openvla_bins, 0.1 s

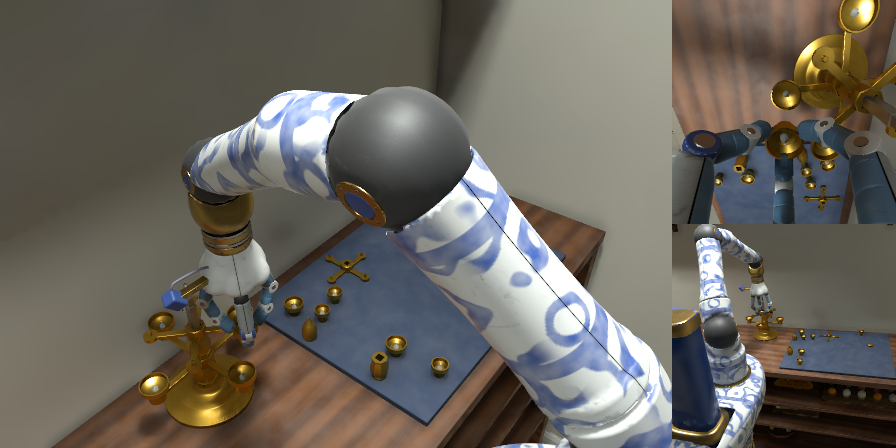R -125 140 843, 4 80 60, -30 -57 77, 28, tips 0 -21 147, 19 11 146, -20 12 146. Base. Camera 802, -3 -80 -60

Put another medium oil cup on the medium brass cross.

112 131 124 127 130 129 24 128 128 128 128 128 128 128 128 128 128 128 128
